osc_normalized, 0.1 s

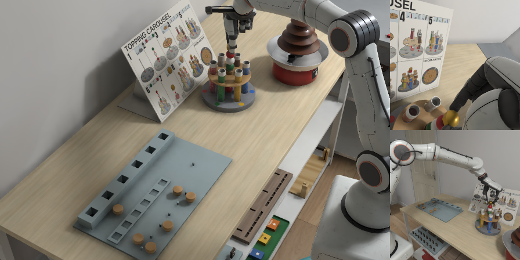R 643 -421 223, -1 0 -100, 45 -89 0, 13, tips 21 43 176, 22 90 178, 10 63 91, -14 60 81, -32 59 74. Base. Camera 115 1178 1290, 29 -70 -66, -92 -39 0

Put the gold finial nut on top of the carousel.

[0.000, 0.000, 0.000, 0.000, 0.000, 0.000, 0.78, -0.038, 0.011, -0.001, 0.043, -0.010, -0.001, 0.000, 0.004, 0.008, 0.000, 0.003, 0.006, 0.000, 0.000, 0.000, 0.000, 0.000, 0.000]
